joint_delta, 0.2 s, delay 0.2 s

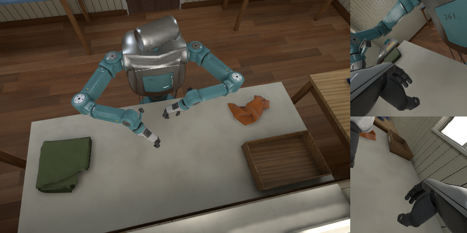R joints 99 40 -79 103 79 -64 19, 559 -99 162, 0 0 -100, 70 71 0, 40, tips 15 19 125, 22 74 125, 4 74 125. L joints 98 39 -78 116 102 -64 -17, 418 42 161, 0 -1 -100, 4 100 -1, 40, tips 15 -19 125, 21 -74 125, 4 -74 126. Torso joints 218. Base. Camera 940 -75 1208, -43 11 -89, 20 98 3

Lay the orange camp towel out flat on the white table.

R500500500499501500499501t500500500i500499500m500500500 L500499500499500500500499t500500500i500500500m500500500 B494621500
